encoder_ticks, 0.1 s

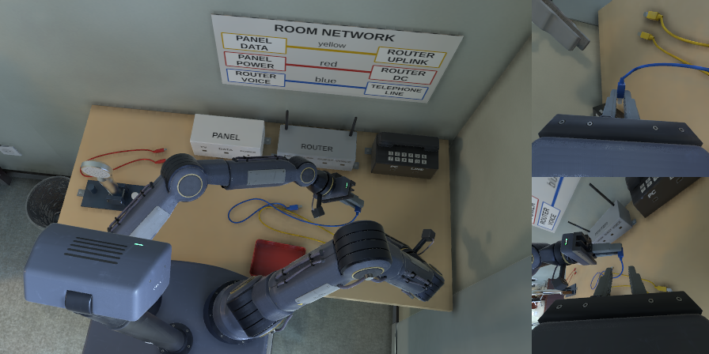R joints 45 22 -36 107 61 76 85, 316 -481 181, 68 44 -59, -6 -76 -64, 29. L joints -41 86 22 50 7 28 30, 403 -437 131, -7 -76 -65, 6 65 -76, 12. Torso joints 549. Base. Camera -102 -260 1471, 38 6 -92, 13 -99 -1
2560,2295,1644,3263,2738,2909,3011,29,1581,3024,2299,2619,2124,2368,2387,12,549,0,0,2048

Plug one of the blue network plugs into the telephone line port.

2560,2295,1644,3263,2738,2909,3011,29,1584,3024,2302,2623,2125,2362,2384,0,549,0,0,2048
